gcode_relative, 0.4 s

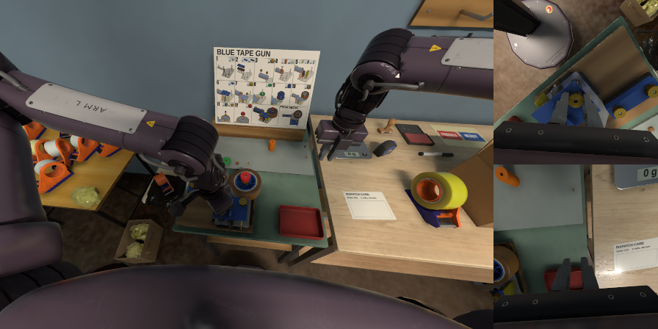R 484 -206 1042, 0 0 -100, 0 -100 0, 16. L 315 112 962, 0 0 -100, 70 71 0, 22. Base. Head 6 53. Camera 130 7 1437, 60 6 -80, 10 -100 0

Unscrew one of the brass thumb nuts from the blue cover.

T2 G91 G1 X0.0 Y0.0 Z0.0 A0.0 B0.0 C19.9 S37.1
